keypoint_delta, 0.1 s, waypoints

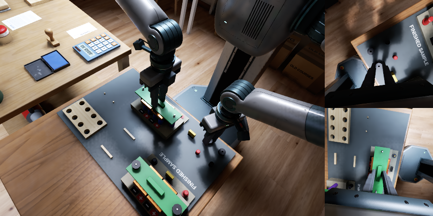R 30 549 414, 0 100 0, 71 0 71, 26. L 225 636 310, 0 100 0, -91 0 -42, 23. Camera 662, 7 82 57, 100 -8 0

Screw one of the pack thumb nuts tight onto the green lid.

R496483504504501497498500502 L495460502522501510481500491
